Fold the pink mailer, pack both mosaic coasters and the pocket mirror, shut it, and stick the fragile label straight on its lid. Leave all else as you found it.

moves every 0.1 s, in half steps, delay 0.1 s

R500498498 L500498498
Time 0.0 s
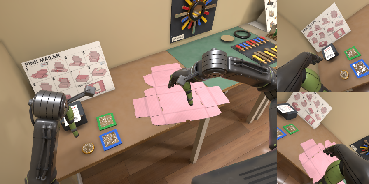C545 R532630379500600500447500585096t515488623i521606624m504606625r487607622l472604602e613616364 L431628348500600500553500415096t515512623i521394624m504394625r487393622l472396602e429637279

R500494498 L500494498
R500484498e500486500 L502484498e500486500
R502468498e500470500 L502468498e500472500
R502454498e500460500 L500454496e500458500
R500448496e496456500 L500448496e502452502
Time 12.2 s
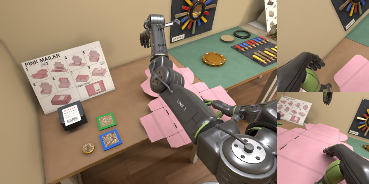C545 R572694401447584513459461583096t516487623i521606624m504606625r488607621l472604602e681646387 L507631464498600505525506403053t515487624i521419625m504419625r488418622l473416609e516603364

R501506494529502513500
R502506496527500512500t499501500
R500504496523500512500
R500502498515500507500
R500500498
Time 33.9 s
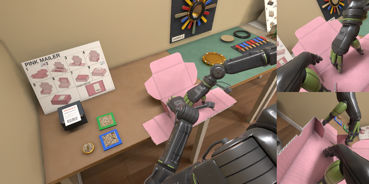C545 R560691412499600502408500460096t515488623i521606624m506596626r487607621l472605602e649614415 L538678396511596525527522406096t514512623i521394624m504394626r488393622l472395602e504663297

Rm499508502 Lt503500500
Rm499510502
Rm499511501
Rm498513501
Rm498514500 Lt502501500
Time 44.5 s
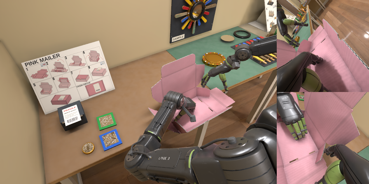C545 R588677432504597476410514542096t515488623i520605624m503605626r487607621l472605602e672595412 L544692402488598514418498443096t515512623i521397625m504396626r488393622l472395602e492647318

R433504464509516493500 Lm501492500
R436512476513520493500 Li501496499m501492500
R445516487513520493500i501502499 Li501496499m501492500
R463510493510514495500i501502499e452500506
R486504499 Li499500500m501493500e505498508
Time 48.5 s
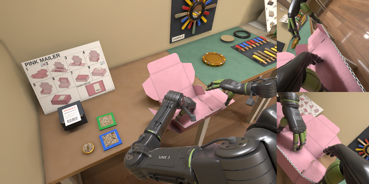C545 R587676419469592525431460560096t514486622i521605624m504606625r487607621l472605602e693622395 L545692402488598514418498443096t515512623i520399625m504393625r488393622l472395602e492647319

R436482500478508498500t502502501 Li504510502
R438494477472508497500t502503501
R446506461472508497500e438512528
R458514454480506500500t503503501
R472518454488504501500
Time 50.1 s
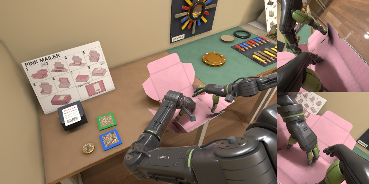C545 R569678409472596504436478573096t516488623i521605624m504606625r487607621l472605602e673629404 L544692402489598514418499443096t515512623i521399625m504394625r488393622l472395602e492647319

Rt500501500 Li502510502
Rt500502500
Rt500503500
hold
hold
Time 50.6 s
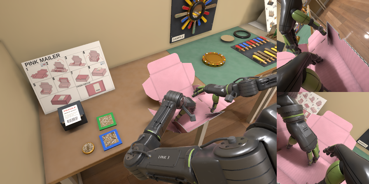C545 R569678409472596504436478573096t517491623i521605624m504606625r487607621l472605602e673629404 L544692402489598514418499443096t515512623i521399625m504394625r488393622l472395602e492647319

R507490515512498499500t499500500
R517480531526494500500
R530476540532490501500t498500500
R544480542528490501500t499499501
R558488543516496497500t499497501e557464485
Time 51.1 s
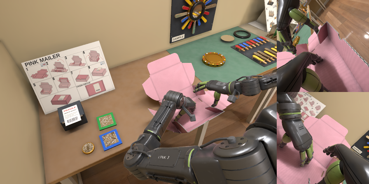C545 R572675415471594518433467566096t516492623i521605624m504606625r487607621l472605602e677627403 L544692402489598514418499443096t515512623i521398625m504394625r488393622l472395602e492647319

R570492544503504490500t499496500e553454487
R581494551488510481500e547440492
R586494561476516474500
R570496564469516471500
R545500558469514469500
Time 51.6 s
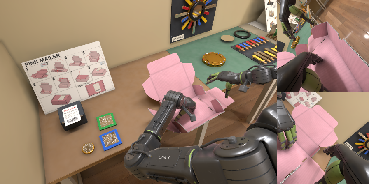C545 R592673428484597516432477570096t515488623i521605624m504606625r487607621l472605602e691614400 L544692402489598514418498443096t515512623i521399625m504394625r488393622l472395602e492647319

R516510549469512473500
R500522540474510476500
R496546522482508484500
R499564506491504491500
R502564498496502496500
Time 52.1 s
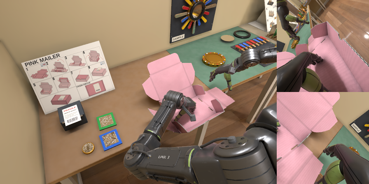C545 R599678440506600492439510578096t515488623i521605624m504606625r487607621l472605602e682609406 L544692402489598514418499443096t515512623i521399625m504394625r488393622l472395602e492647319

R502552496
R503536492
R505522488e502504498
R510508479
R515506469 Li503510503
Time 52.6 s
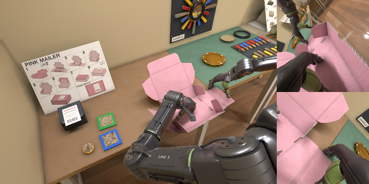C545 R599691439507599491439512579096t515488623i521605624m504607625r487607621l472605602e680614406 L544692402488598514418498443096t515512623i521399625m504394625r488393622l472395602e492647319

R519504466
R519504466m501495501
R514506475m501493502 Li503510502
Rm502490502
Rm502488503 Li501508501
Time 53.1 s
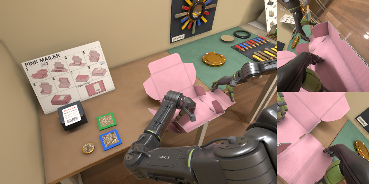C545 R603691433507599492440511579096t515488623i521606624m503614623r487607621l472605602e685614404 L545692402489598514418499443096t515512623i522400626m504394625r488393622l472395602e492647319

Rm502486503
R503504492m502485503
R507504483m502483503 Li500508502
R510504477m502482503 Li500509502
Rm502483503 Li499509502
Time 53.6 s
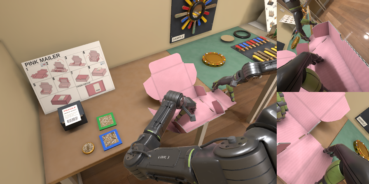C545 R603691432507599492440510579096t515488623i521605624m503612624r487607621l472605602e685614403 L545692402489598514417499444096t515512623i523400625m504394625r488393622l472395602e492647319

Rm503483503 L493520495495498509500i498509502
R501506490m503483502
Rm503483502 Li497508501
Rm503483502
Rm504482502 Li497507501
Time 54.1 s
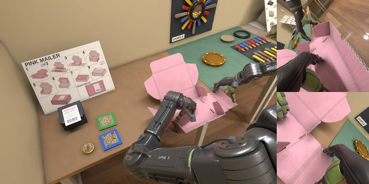C545 R604691431507599492440510579096t515488623i521605624m503609625r487607621l472605602e686614403 L545692402490598514417499444096t515512623i523401626m504394625r488393622l472395602e492647318

hold
Rt500503501i500499501m503486502r500498500l500499501 Li498507502
R499502494t500511501i500486501m502496500r500487500l500491505
R496496502t500511501m501499500 Li498507501
R499478508494498501500t500509501i500491501r500494500l500495502 Li498506501
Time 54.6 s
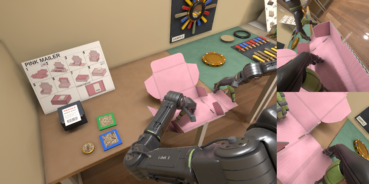C545 R604690431507599492440511579093t515495625i521598626m503606625r487599622l472600605e686614403 L545692401489598514417499444096t515512623i521402627m504394625r488393622l472395602e492647318

R507456507494500503500t500509502i500501501m500497500r500502500l501501500 Li498505501
R518442504489504511500t501530499i500489501m500486500r500499500l500499500 Li498505501
R530444499480506524500t503546493i499477500m500482500r500497500l500499501
R523454508481506534500t500494498i500502498m500496500r500495500l500499501 Li498505501
R506470518487504535500t499483500i500507499m500498500l500498501 Li499504501
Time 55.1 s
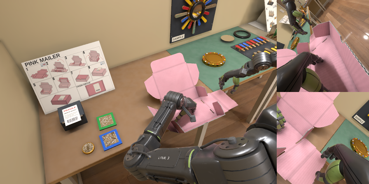C545 R608679432494598481440512579037t516532623i520578627m504591625r487594621l472595607e693608399 L545692401489598514417499444096t515512623i520401626m504394625r488393622l472395602e492647318

R479492532493498535500t498470502i501513499 Li499504500
R454512544499490536500 Li499503500
R448522545499486532500 Li499502500
R459524540494482525500
R467522533492480521500e461552514 Li499503501
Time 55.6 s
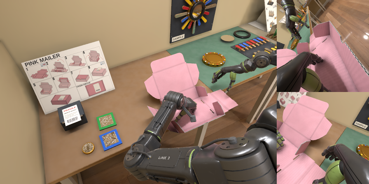C545 R599679441466591475434496575074t515503625i521591626m504591625r487592621l473592608e693611399 L545692401489598514417499444096t515512623i520400626m504394625r488393622l472395602e492647318

R470522529492478519500e458568506 Li499504501
R470524525487474517500 Li499505501
R468526525485470517500
R468528525484468518500
R461526516484472518500 Li499505501
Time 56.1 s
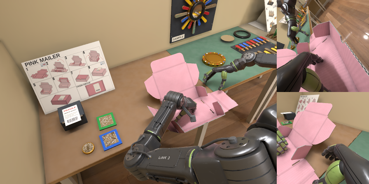C545 R591685448460580456419491558074t515502625i521591626m504591625r487592621l473592608e679626402 L545692401489598514417499444096t515512623i521401626m504394625r488393622l472395602e492647318

R450520500485478515500
R442514485487486511500 Li499505501
R443510473489494507500
R459504464497498508500 Li499506501
R486498455509500511500
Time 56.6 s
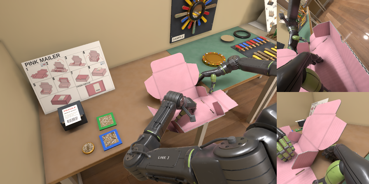C545 R577689445458569441412487546074t515502625i521591626m504591625r487592621l473592608e656635405 L545692401490598514417499444096t515512623i521400626m504394625r488393622l472395602e492647318

R508494451517502515500e576514473 Li498507501
R518492452520504516500e580510469
R515496461518502516500 Li498508502
R506504479514500517500 Li498508502
R499512494507500513500
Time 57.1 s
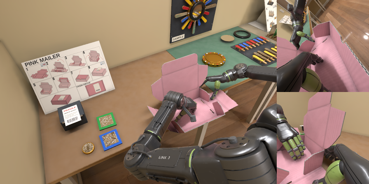C545 R578688434448571452416468544074t515503625i521592626m504591625r487592621l473592608e671639398 L545692401489598514417499444096t515512623i521401626m504394625r488393622l472395602e492646318

R498524496t499504500i500498500m500498500r500495500l500497501 L490520499i499507501
R498528496500500502500t498511500i500494500m500496500
R497526494t495514500i500492501m500495500
Rt493507500i500495500m500498500
Rt492504500i500492500m500495500r500494500l500496499
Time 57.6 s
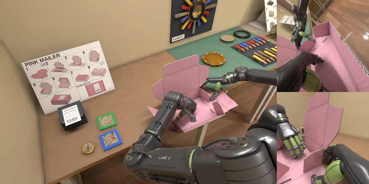C545 R578690434445569453418464543060t524514625i521589626m504587625r487587621l473587610e670642396 L545692401489598514417499444096t515512623i520401626m504394625r488393622l472395602e492646318

Rm500495500r500492500l500494499
R498514498t491498500i500495500 L490508499
R498518498t491497500r500496500 L492486497
R498520498t491496500i500497500 L491456493494492505500i500508502
Rt489498500i500496500m500498500r500497500l500497500 L491424485494486499500i501499500
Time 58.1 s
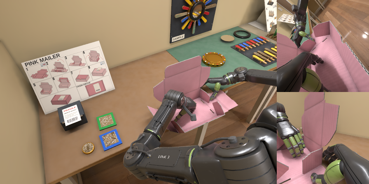C545 R578690435445569453418464544054t527515624i521585626m504582625r487579622l473581609e670643396 L544690401487598512418496443096t515512623i520407627m504394625r488393622l472395602e491646319

L483406471491476491500i501489498
L476396458490462483500i501488497
L463402451492448479500i501491498
Rt488497500 L449422450496438478500i500496499
L436450454502428480500
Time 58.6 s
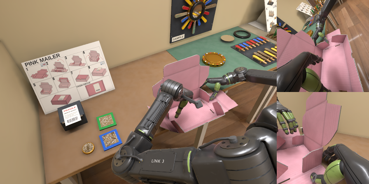C545 R578691435445569453418464544053t528515624i520584626m504581625r487577622l473578609e670643396 L538665391498600504441502419096t515512623i521397625m504394625r488393622l472395602e484640313

L428476456507420483500
L422492457511418483500
Ri501498500 L420502455516418482500
L422514455522424482500
L428524456531434483500
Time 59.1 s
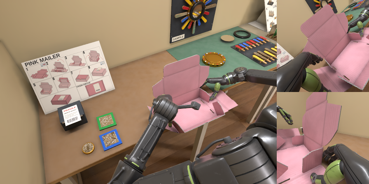C545 R578691435445569453418464544053t527514624i521584626m504581625r487577622l473578609e670643396 L518661380509598518511517402096t515512623i521396625m504394625r488393622l472395602e478637286

L436532458533442485500e520486388
L456538458535458489500e525486403
L472540458538470495500e540500412
L490546457538480501500
L506550455541490506500e627566398
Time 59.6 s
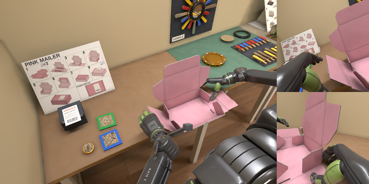C545 R578691435445569453418464544053t527514624i521584626m504581625r487577622l473578609e670643396 L505670370505585552551542425096t515512623i521396625m504394625r488393622l472395602e484633258

L516552458531496507500
L524546474510500501500
L526530502495502490500
L526520522482504484500
L530512523483502489500
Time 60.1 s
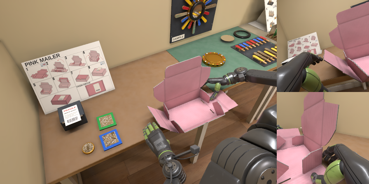C545 R578691435445569453418464544053t527515623i521584626m504581625r487577622l473578609e670643396 L511680364506577563553551432096t515512623i521396625m504394625r488393622l472395602e506645243

L538498517498498502500
L551488511514490517500e584562496
L567482510523480528500e642580495
L576478515521474530500e669578505
L570482522514472527500e655560524
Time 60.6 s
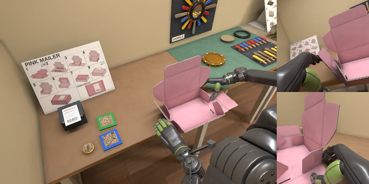C545 R578691435445569453418464544053t527515623i521584625m504581625r487577622l473578609e670643396 L524679369491573567553561441096t515512623i520396625m504394625r488393622l472395602e518656247

R497516494502498500500 L553486529504474520500i501498499e618544542
R495516492502492500500 L528488540495480510500e573538558
R493514493502486500500 L506490546488484503500i501497499e531536572
R493514493502484500500 L492492549484488497500e501532580
R493514493502486500500 L488492547482488496500i501495498e489528581
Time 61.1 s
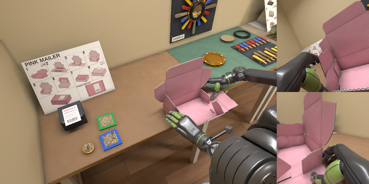C545 R578691434448569450415464539052t527516623i521584625m504581625r487577622l473578609e668643397 L533675378469572562556566450096t515512623i521396625m504394625r488393622l472395602e545669259

R495514492502490500500 L486492541484490497500e485522580
L489494533486492497500e484516566
L494496519t502498501
Lt503497501
Lt504497501i500495498
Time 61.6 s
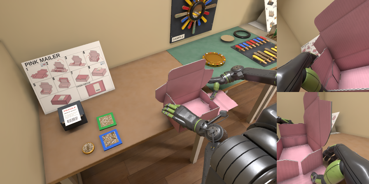C545 R578691434450568447414464535052t527516623i521584625m504581625r487577622l473578609e664643398 L530674386467580550561559447096t513514622i521396625m504394625r488393622l472395602e542674277

Lt504496502
L498498500502504500500t505496502
L500498502502514502500e455494492
L502498502500526504500t505495502
L502500504500532504500
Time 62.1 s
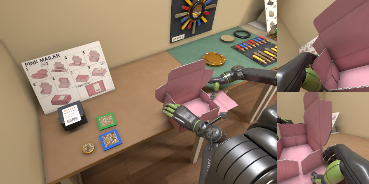C545 R578691434450568447414463535052t527516623i521584625m504581625r487577622l473578609e664643398 L531674386470579553556560443096t515514622i521394624m504394625r488393622l472395602e538673276

L503500506500534504500
L505500506498534504500
L505502508494536503500t502495502
L507504511490534503500
L509506513486532503500t499496501
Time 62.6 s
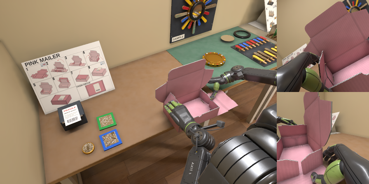C545 R578691434450568447414464535052t527516623i520584625m504581625r487577622l473578609e664643398 L532674388485581557534558426096t518512623i519394624m504394625r488393622l472395602e519668273

L511510515480528504500
L509512515474524506500t499497501i503498499
L509516515470518507500t499497501
L507518515466514507500i503498499e468488567
L505518516465508509500e482492572
